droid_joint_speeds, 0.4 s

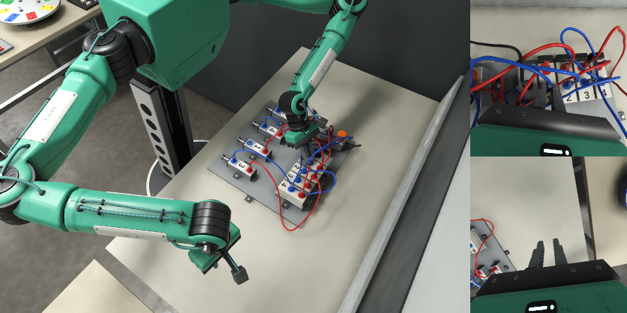R joints 90 69 -93 100 90 -86 38, 564 -440 215, 1 1 -100, -12 -99 -1, 20. L joints 86 25 -116 111 38 -62 93, 571 41 80, 54 -13 -83, -24 -97 0, 11. Torso joints 736. Base. Camera 731 -589 956, -35 45 -82, 80 60 -1

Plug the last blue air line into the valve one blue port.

[0.00, 0.00, 0.00, -0.01, 0.00, 0.00, 0.00, 0.82, -0.05, 0.01, -0.01, 0.03, -0.20, -0.03, 0.10, 1.00, -0.002, 0.000, 0.000, 0.000]
